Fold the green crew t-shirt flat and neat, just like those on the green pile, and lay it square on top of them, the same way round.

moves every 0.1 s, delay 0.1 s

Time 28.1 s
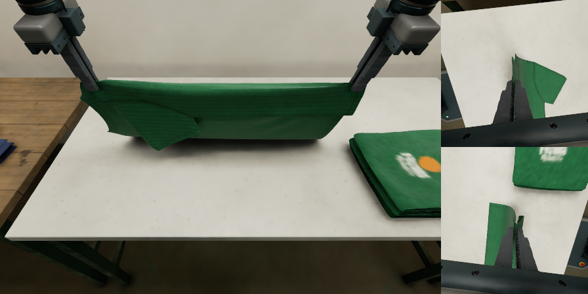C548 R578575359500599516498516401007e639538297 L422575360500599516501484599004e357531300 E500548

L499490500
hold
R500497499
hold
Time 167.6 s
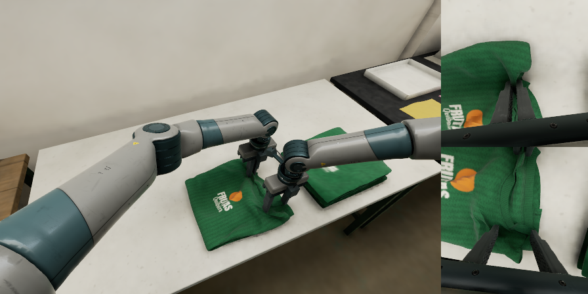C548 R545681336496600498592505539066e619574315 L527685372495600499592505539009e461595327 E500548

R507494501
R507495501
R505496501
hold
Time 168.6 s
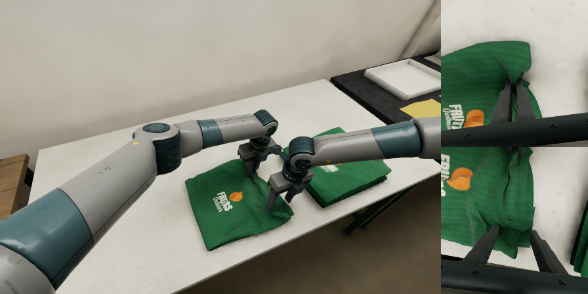C548 R548680337496600498592505539052e621572314 L527685372495600499592505539009e461595328 E500548

R497505499500500501500
R496506499
R496507500500500501500
R496507500500499501500
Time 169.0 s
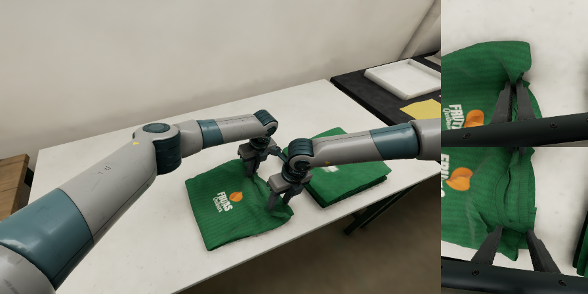C548 R547682337495600498592506539052e621574314 L527685372495600499592505539009e461595328 E500548

R496506500
R497505499500500501500
hold
R498501499
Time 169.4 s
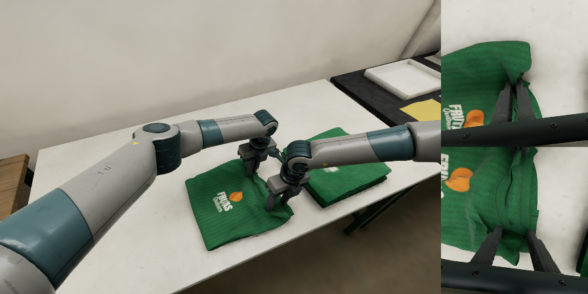C548 R546684337494600497592507539052e620575314 L527685372495600499592505539009e461595327 E500548

hold
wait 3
R499501499
R499502499
R499503499
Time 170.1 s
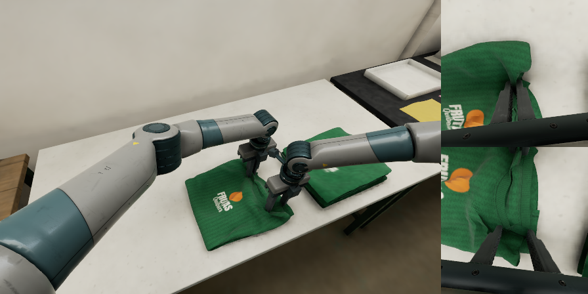C548 R546684337494600497592507539052e620576314 L527685372495600499592505539009e461595328 E500548

R499503499
R499504499
R499504499
R499503499
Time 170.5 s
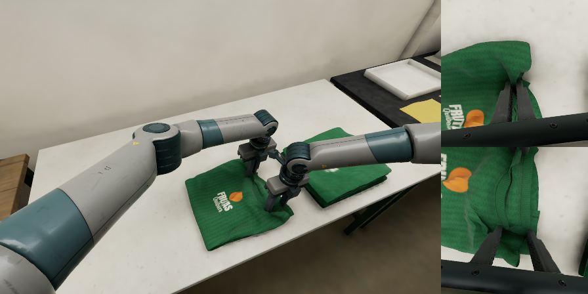C548 R546686337494600497592507539052e620577314 L527685372495600499592505539009e461595328 E500548

hold
R499502498
hold
hold
hold
R499502499
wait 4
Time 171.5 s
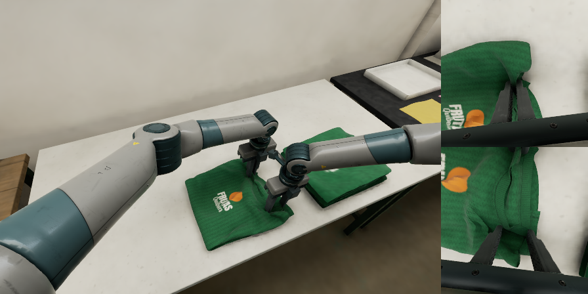C548 R546686337494600498592507539052e620577314 L527685372495600499592505539009e461595328 E500548

R499502498499500500490
R497502497499500501490
R495502497499500502490
R494502496499500503490
R493501495498499503490
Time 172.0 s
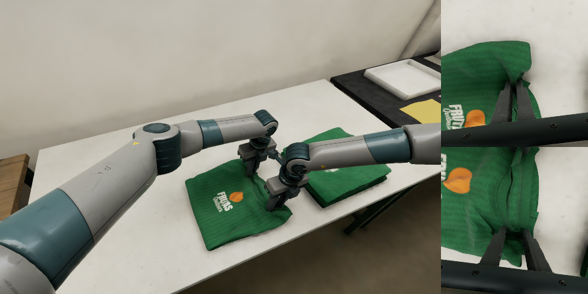C548 R545686337492600497592508539033e620577314 L527685372495600499592505539009e461595328 E500548

hold
R496502497499500502500
hold
hold
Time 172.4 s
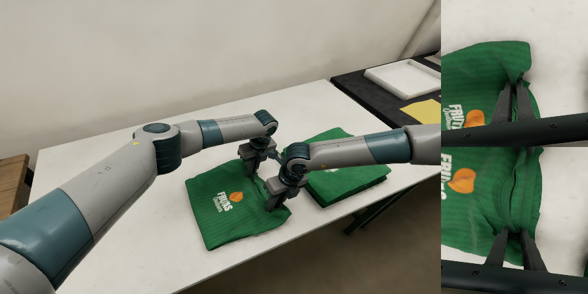C548 R544686336490599496592511539026e620577314 L527685372495600499592505539009e461595328 E500548

hold
R499503497499500500503
R499503497499499501500
R499504498498499503497
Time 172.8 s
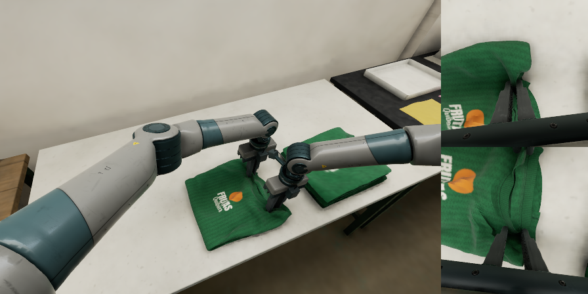C548 R544686336490599496592511539029e620577314 L527685372495600499592505539009e461595328 E500548

hold
R499505498498500503500
hold
R499504497499500502500
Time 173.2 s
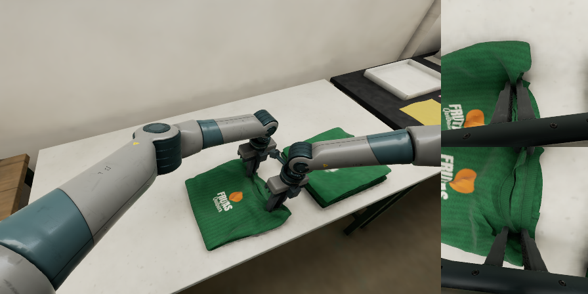C548 R544686337487599495591514539026e621578313 L527685372495600499592505539009e461595328 E500548

hold
hold
hold
R498505497499500501490
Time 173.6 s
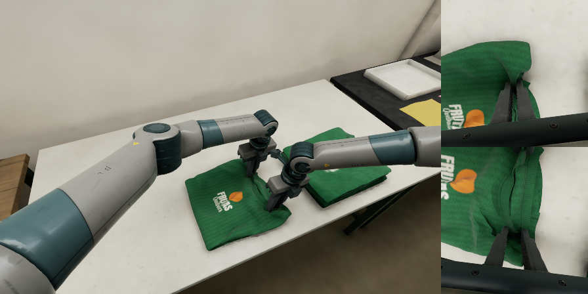C548 R544686337486599495591515539026e622578312 L527685372495600499592505539009e461595328 E500548

R496504497498500502490
R495504496498500502491
R495503496498500503491
R496503496498500502495
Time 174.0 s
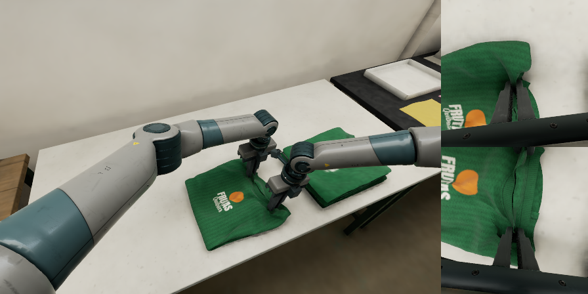C548 R543686336484599494591517539011e622578312 L527685372495600499592505539009e461595328 E500548

R497504496499500502495
hold
hold
hold
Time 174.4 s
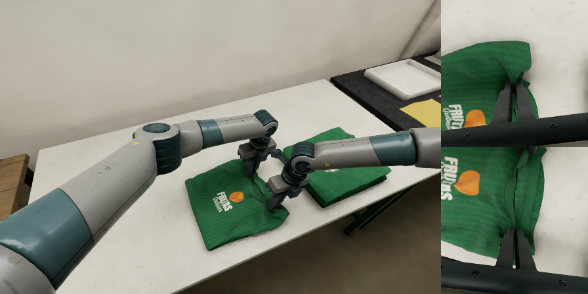C548 R543686336483598493590519538005e623578312 L527685372495600499592505539009e461595328 E500548

R499504497499500500490
hold
hold
hold
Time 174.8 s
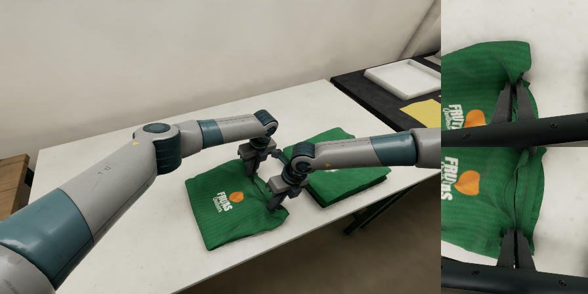C548 R543686336482598493590519538004e623578312 L527685372495600499592505539009e461595328 E500548

hold
R502493500502499495540
R505488500503499490540
R505488501503499490540
R503491500502500494528
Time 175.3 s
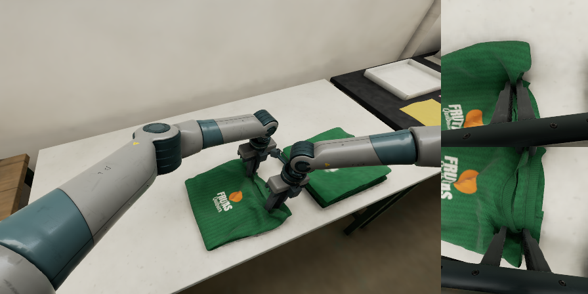C548 R544684336488599495591513539046e621576313 L527685372495600498592505539009e461595328 E500548

R502493501
R502494502
R503494503
R503493504
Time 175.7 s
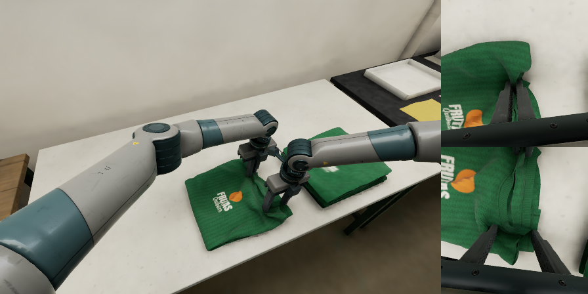C548 R545682337492600496592509539072e621575314 L527685372495600499592505539009e461595328 E500548

R503493504
R502493504
R501495502
hold
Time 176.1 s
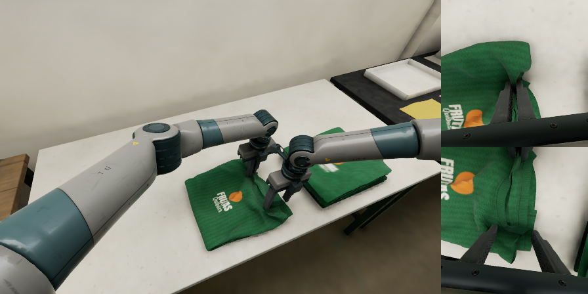C548 R546680338492600496592509539072e622573313 L527685372495600499592505539009e461595327 E500548

hold
hold
R497497498500500499504
R495494496
R491491494501500498500
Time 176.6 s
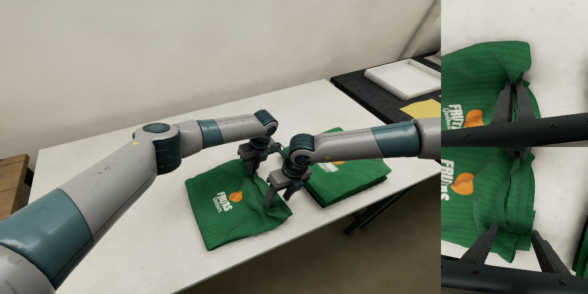C548 R546679338492600496592509539076e621573314 L527685372495600499592505539009e461595328 E500548

R488490491
R486490489501500498500
R485492488501500498500
R485494487501500497500
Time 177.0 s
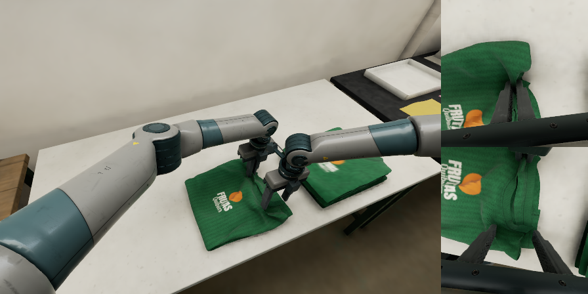C548 R542677336494600497592507539076e619572316 L527685372495600499592505539009e461595328 E500548

R484497486
R483500485501500498500
R484504484
R487507487
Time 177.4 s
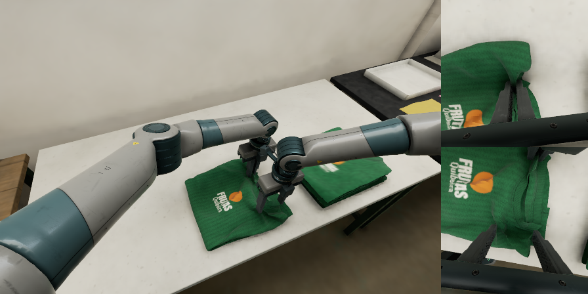C548 R538676332496600498592504539076e615574318 L527685372495600499592505539009e461595327 E500548

R492510491
R496514495
R498516497
R498516498
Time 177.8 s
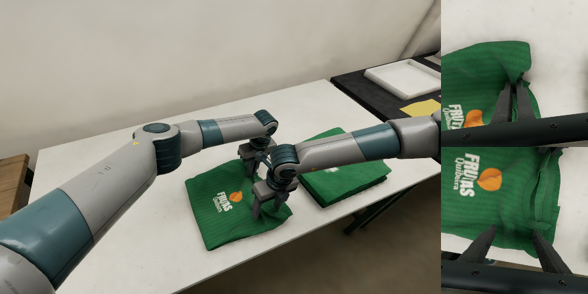C548 R535680329497600498592504539076e613577319 L527685372495600499592505539009e461595328 E500548

R499512499
R499508499
hold
hold
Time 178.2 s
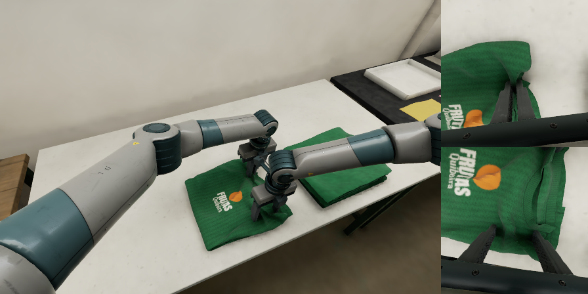C548 R535684329497600498592504539076e612579318 L527685372495600499592505539009e461595327 E500548

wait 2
L499500499
R499501499 L499501499
hold
R499502499 L499501498
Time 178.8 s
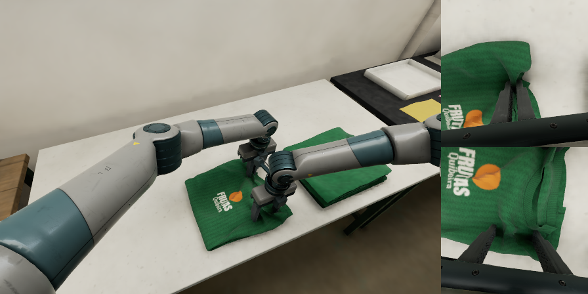C548 R535684329497600498592504539076e612580318 L527685372495600498592505539009e461596327 E500548

R499502499 L499501498
R499502499 L499502498
hold
R499501499
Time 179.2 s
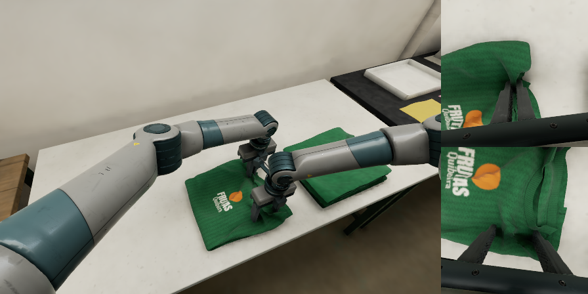C548 R535685329497600498592504539076e612580319 L527686372495600499592505539009e462596327 E500548

hold
R499502499 L499502499
hold
hold
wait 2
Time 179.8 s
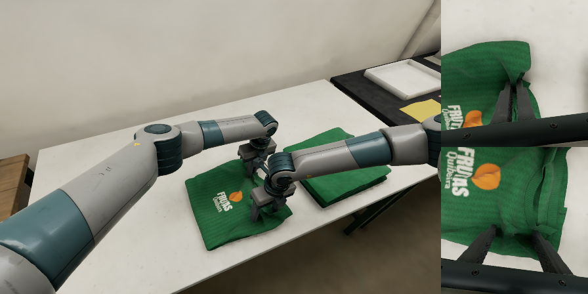C548 R535685329497600499592503539076e612580319 L527686372495600499592505539009e462596327 E500548

R501501500500500500518 L500502499500500500524
R503501501 L503502500
R505501502 L506502502
R506501502 L507501502
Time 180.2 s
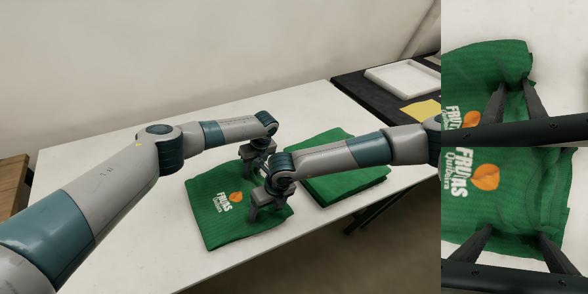C548 R536685330497600499592503539093e613580319 L528686372495600499592505539033e464596327 E500548

R505501501 L506502502
R503502500
hold
hold
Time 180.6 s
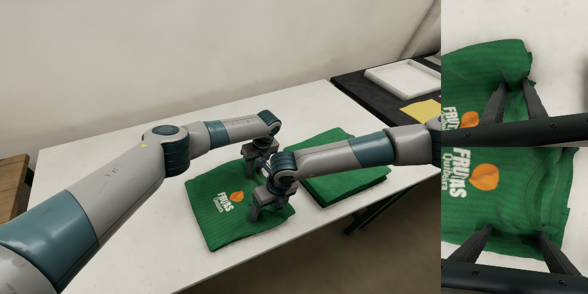C548 R537685330497600499592503539093e613580318 L530686373495600499592505539033e467596326 E500548

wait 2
R501502500500500498500 L499503499500500499500
R501503499501500497500 L499503498501500498500
hold
R500502499
